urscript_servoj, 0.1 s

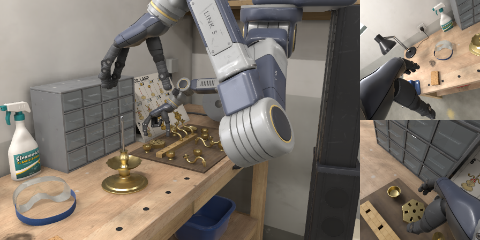R joints 66 43 -71 64 73 -53 -21, 546 -330 66, -4 34 -94, 99 13 0, 80, tips 15 -1 125, 23 94 125, 6 94 125, -10 41 66, -21 39 59. L joints -92 -66 147 123 82 -115 15, 322 373 413, 0 0 -100, -100 0 0, 96, tips 15 12 123, 21 -106 124, 4 -106 125, -13 -107 122, -28 -104 102. Torso joints 761. Base. Camera 47 1016 536, 27 -92 -28, -96 -28 0
servoj([1.1573, 0.7524, -1.2351, 1.1104, 1.2656, -0.9287, -0.3700]) # right
rq_move(44) # right
set_thumb([0.015, -0.001, 0.125]) # right
set_index([0.023, 0.094, 0.125]) # right
set_middle([0.006, 0.094, 0.125]) # right
set_ring([-0.010, 0.041, 0.066]) # right
set_little([-0.021, 0.039, 0.059]) # right
servoj([-1.6024, -1.1564, 2.5606, 2.1542, 1.4271, -2.0001, 0.2665]) # left
rq_move(0) # left
set_thumb([0.015, 0.012, 0.123]) # left
set_index([0.021, -0.106, 0.124]) # left
set_middle([0.004, -0.106, 0.125]) # left
set_ring([-0.013, -0.107, 0.122]) # left
set_little([-0.028, -0.104, 0.102]) # left
set_torso([0.761])
set_base([0.000, 0.000, 0.0000])

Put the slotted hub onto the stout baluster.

servoj([1.1571, 0.7511, -1.2352, 1.1103, 1.2646, -0.9280, -0.3701]) # right
rq_move(46) # right
set_thumb([0.015, 0.001, 0.125]) # right
set_index([0.023, 0.091, 0.125]) # right
set_middle([0.006, 0.092, 0.125]) # right
